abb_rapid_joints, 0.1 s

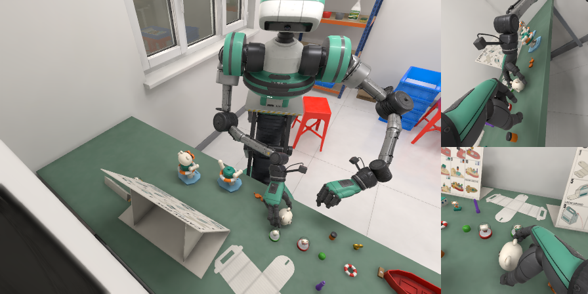R joints 28 5 -53 84 -13 -67 98, 518 76 851, 24 43 -87, 87 -50 0, 85, tips 15 -3 124, 23 97 125, 6 97 125, -10 40 66, -22 39 59. L joints 26 62 -42 95 115 -44 -86, 469 220 893, 30 -23 -93, -18 94 -29, 12, tips 15 -28 125, 15 -66 125, 6 -43 74, -10 -40 66, -22 -39 59. Torso joints 339. Base. Camera 982 -60 1619, -71 -16 -68, -20 98 -2
T_ROB_R: MoveAbsJ [27.6,4.5,-53.1,84.4,-13.2,-66.6,97.9], vmax, fine, tool0;
T_ROB_R: g_MoveTo 84.7;
T_ROB_R: Set_thumb [14.8,-2.8,124.4];
T_ROB_R: Set_index [23.2,96.7,125.5];
T_ROB_R: Set_middle [6.2,97.1,125.2];
T_ROB_R: Set_ring [-9.9,40.1,65.9];
T_ROB_R: Set_little [-21.6,38.8,59.5];
T_ROB_L: MoveAbsJ [26.0,62.0,-42.3,95.2,114.5,-43.6,-86.3], vmax, fine, tool0;
T_ROB_L: g_MoveTo 11.9;
T_ROB_L: Set_thumb [14.7,-27.8,124.6];
T_ROB_L: Set_index [15.2,-66.2,125.4];
T_ROB_L: Set_middle [6.2,-43.2,73.9];
T_ROB_L: Set_ring [-10.2,-40.3,65.7];
T_ROB_L: Set_little [-21.7,-38.6,59.3];
Set_torso [339.4];
Set_base [0.0,0.0,0.0];

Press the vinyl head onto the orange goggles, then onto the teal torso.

T_ROB_R: g_MoveTo 78.7;
T_ROB_R: Set_thumb [14.8,2.2,124.4];
T_ROB_R: Set_index [24.2,91.7,125.5];
T_ROB_R: Set_middle [6.3,92.1,125.2];
T_ROB_R: Set_ring [-9.9,40.2,65.5];
T_ROB_R: Set_little [-21.1,39.3,59.1];
T_ROB_L: g_MoveTo 12.1;
T_ROB_L: Set_thumb [14.8,-28.2,124.6];
T_ROB_L: Set_index [15.0,-65.4,125.7];
T_ROB_L: Set_middle [5.8,-43.1,73.7];
T_ROB_L: Set_ring [-10.3,-40.4,65.0];
T_ROB_L: Set_little [-21.3,-38.4,59.3];
Set_base [0.0,-0.1,0.0];
